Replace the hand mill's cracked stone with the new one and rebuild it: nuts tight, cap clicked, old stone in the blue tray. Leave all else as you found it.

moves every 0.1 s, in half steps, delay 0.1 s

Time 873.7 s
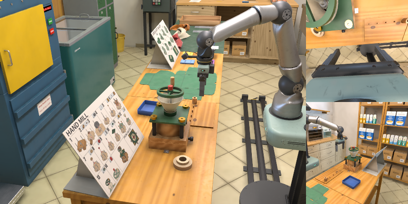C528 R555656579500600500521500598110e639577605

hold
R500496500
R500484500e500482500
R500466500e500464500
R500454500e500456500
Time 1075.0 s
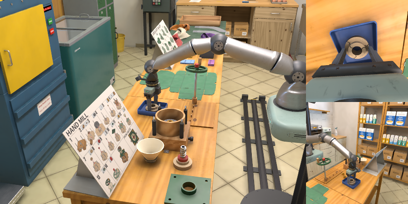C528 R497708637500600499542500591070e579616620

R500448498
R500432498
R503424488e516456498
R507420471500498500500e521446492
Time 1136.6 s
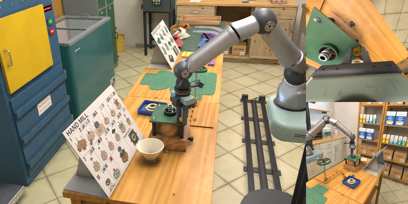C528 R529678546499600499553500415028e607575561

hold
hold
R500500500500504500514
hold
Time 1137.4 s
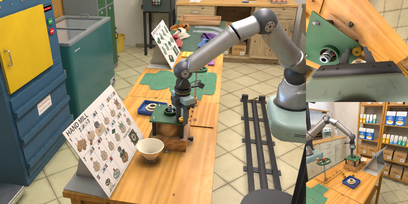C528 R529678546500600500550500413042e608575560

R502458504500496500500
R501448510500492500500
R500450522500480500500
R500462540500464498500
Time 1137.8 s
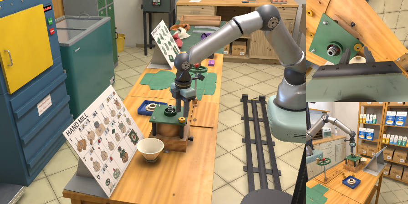C528 R529668548499600499554500416042e610572562

R500478560500446498500
R500492576500432500500
R499504584500424500500
R501516589500420500500
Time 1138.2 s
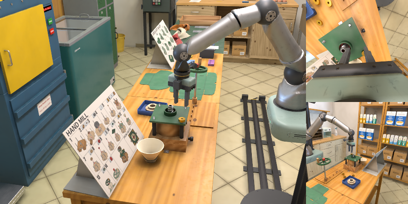C528 R529664562500600500585500447042e611568571

R501526589500418500500
R501532589500420500500
R501538587500420500500
R499542586500420500500
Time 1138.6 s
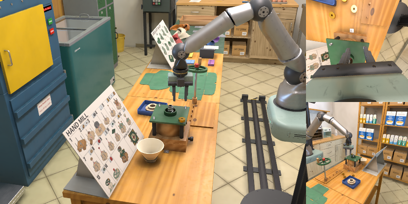C528 R529670582500600500600500506042e609567582

R499548584500422500500
R499556580502426500500
R502564575502432500500
R501570566500438500500
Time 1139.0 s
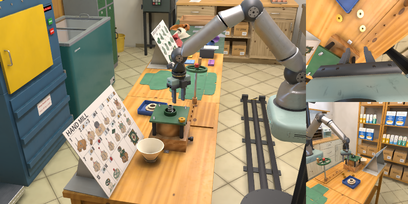C528 R529682600500600500580500560042e604571594

R500574556500448500500
R499578542500462500500
R501572526500476500500
R500560514500488500500
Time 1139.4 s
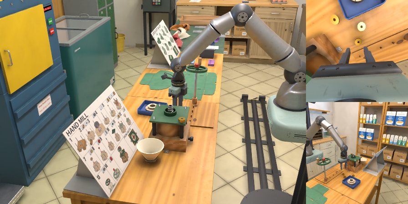C528 R529699611500600500554500584042e597578604

R501538506500496500500
R500516502
hold
hold
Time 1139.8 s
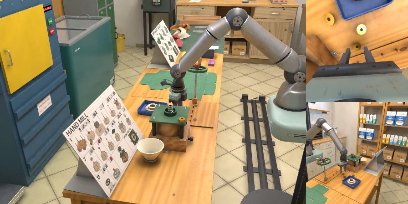C528 R529705612500600500551500586042e593583606

hold
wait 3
R500512500
R500526500
R500532500
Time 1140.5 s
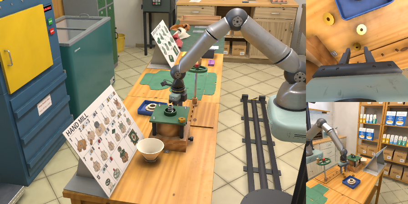C528 R529707612500600500551500586042e592583606

R500532500
R500526500
R500518500
R498508500
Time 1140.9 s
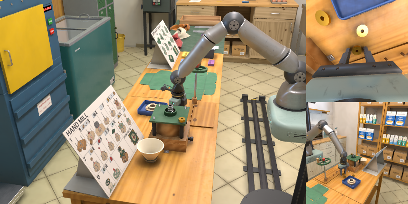C528 R529714612501600500551500586042e590587606

hold
hold
R500500500500498500460
R500500500500498500460
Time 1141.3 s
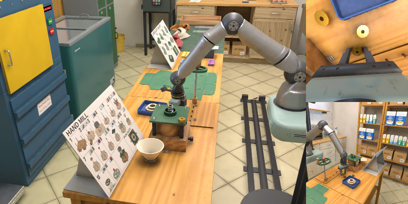C528 R529714612500600500551500586042e589588606

R500500500500500500460
hold
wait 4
R500480500
R500456498500498500500
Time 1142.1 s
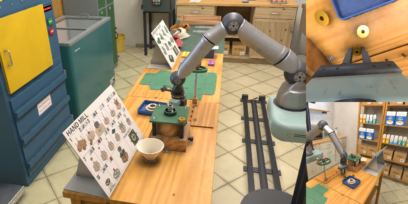C528 R529714612500600500551500586027e589588606

R497428494500488500500
R494412485500474500500
R487408472500452500500
R480412460500432500500
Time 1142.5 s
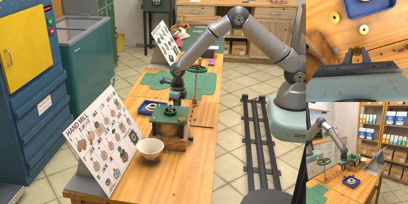C528 R528700611500600500542500591027e595580606

R475424453500420500500
R475438451500416498500
R473452451500414500500
R473460449500414500500
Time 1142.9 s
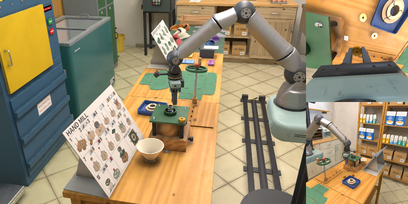C528 R524683601500600500485500599027e600575606

R473466449500414500500e491510509
R473470449500412500500
R475474453500414500500
R475476449500414500500
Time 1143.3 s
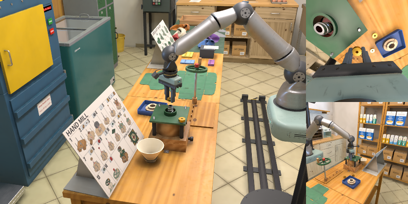C528 R518675590500600500426500568027e598577607

R473478449500412500500
R473482449500412500500
R475484449500414500500
R475486451500414502500
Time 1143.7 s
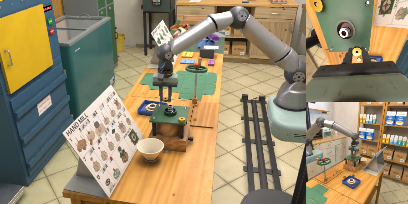C528 R512670579500600501400500507027e593582606

R475488451498414502500
R475490451500414500500
R473494451500412500500
R473496449500412500500
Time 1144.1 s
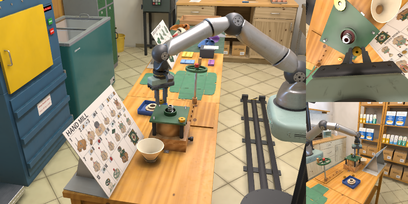C528 R507667568499600500417500444027e588589603

R475500451500414500500
R477506453500418500500
R480518462500432500500
R485528472500452502500
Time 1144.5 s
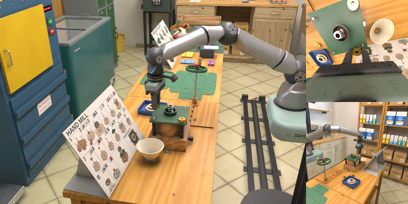C528 R501667557500600500469500405027e582598597

R494530485500474502500
R498526496
R500514500
hold
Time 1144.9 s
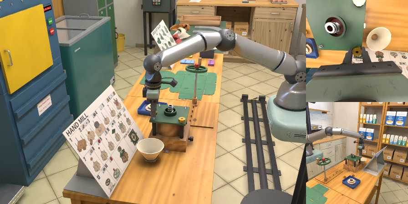C528 R499673553500600500492500400027e579603594

R500500500
hold
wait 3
R502506500
R502510502
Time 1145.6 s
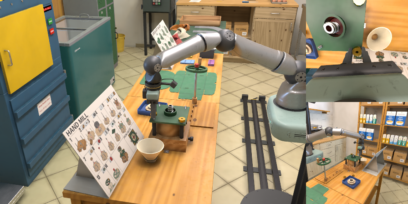C528 R499674553499600500491500400027e579603594

R500512502
R500514500
hold
hold
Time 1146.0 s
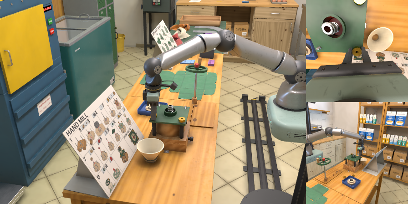C528 R499677553499600500491500400027e579604595

hold
R500502500500548500500
R500502500500596500500e503494492
R500502500498612500500
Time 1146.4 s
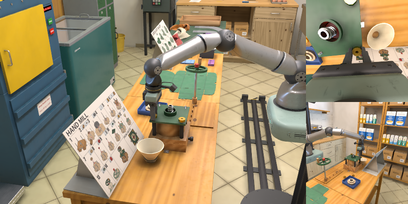C528 R499677553499600500466500406027e579604594

R500502500498614500500
R500502500498616500500
R500502500498614500500
R500502500498614500500
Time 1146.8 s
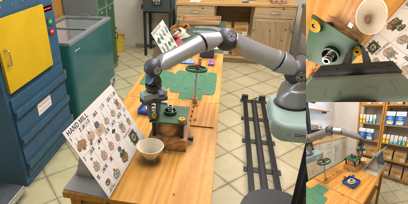C528 R499677553499600500406499465027e580601591

R500502500500614500500
R502502502500614500500
R502502502498614500500
R502502502498614500500
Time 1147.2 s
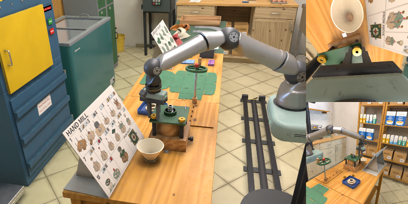C528 R499677553499600500413499549027e581599587

R502502500500614500500
R502502500500614498500e503500486
R502502500500614498500
R502502500500614500500
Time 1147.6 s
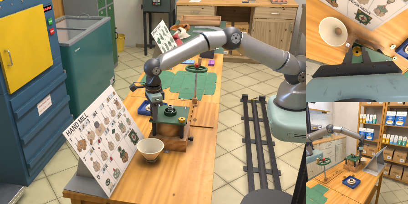C528 R499677553499600500482500598027e582598583

R502502500498614500500
R502502500498614498500
R502502500498614500500
R502502500498614500500
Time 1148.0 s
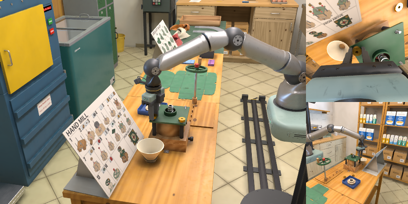C528 R499677553500600500564500577027e584597578

R502502500498614500500
R502502500498614500500
R502502500498614500500
R502502500500614500500
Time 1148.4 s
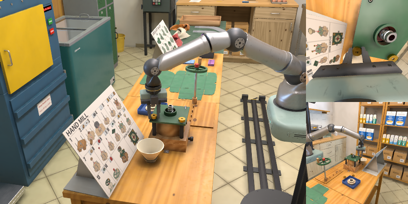C528 R499677553500600500600500500027e585597574

R502502500500612500500
R502502500500614500500
R500502500500606500500
R500502500500566500500
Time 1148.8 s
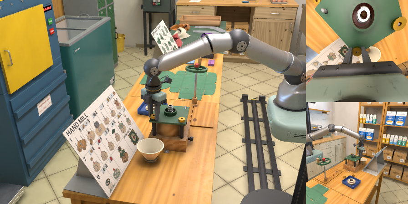C528 R499677553500600500565500424027e586597569

hold
hold
hold
R500502500500500500515
hold
